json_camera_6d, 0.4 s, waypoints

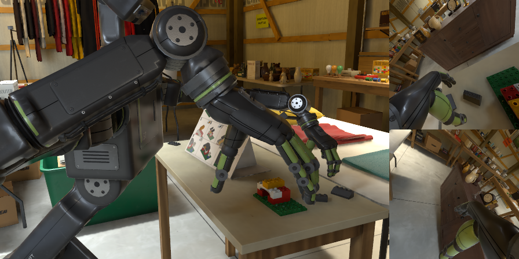R 89 77 469, 3 97 23, 99 1 -17, 96, tips 15 -12 123, 21 106 124, 4 106 125, -13 107 122, -28 104 102. L 403 127 1127, 2 97 22, -54 -17 82, 76, tips 15 -1 124, 24 -93 126, 6 -92 125, -10 -40 66, -21 -39 60. Base. Camera 496, -3 -97 -23
{"right": {"position": [0.089, 0.077, 0.469], "rotation": [0.169, -0.233, 0.958, 0.985, 0.014, -0.170], "gripper": 0.096, "thumb": [0.015, -0.012, 0.123], "index": [0.021, 0.106, 0.124], "middle": [0.004, 0.106, 0.125], "ring": [-0.013, 0.107, 0.122], "little": [-0.028, 0.104, 0.102]}, "left": {"position": [0.403, 0.127, 1.127], "rotation": [-0.840, 0.140, -0.524, -0.542, -0.175, 0.822], "gripper": 0.076, "thumb": [0.015, -0.001, 0.124], "index": [0.024, -0.093, 0.126], "middle": [0.006, -0.092, 0.125], "ring": [-0.010, -0.040, 0.066], "little": [-0.021, -0.039, 0.060]}, "base": [0.000, 0.000, 0.000]}

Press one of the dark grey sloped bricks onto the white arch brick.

{"right": {"position": [0.089, 0.077, 0.469], "rotation": [0.168, -0.234, 0.958, 0.985, 0.011, -0.170], "gripper": 0.096, "thumb": [0.015, -0.012, 0.123], "index": [0.021, 0.106, 0.124], "middle": [0.004, 0.106, 0.125], "ring": [-0.013, 0.107, 0.122], "little": [-0.028, 0.104, 0.102]}, "left": {"position": [0.484, 0.157, 1.139], "rotation": [-0.784, 0.162, -0.599, -0.620, -0.156, 0.769], "gripper": 0.076, "thumb": [0.015, -0.001, 0.124], "index": [0.023, -0.093, 0.126], "middle": [0.006, -0.092, 0.125], "ring": [-0.010, -0.040, 0.065], "little": [-0.021, -0.039, 0.060]}, "base": [0.000, 0.000, 0.000]}
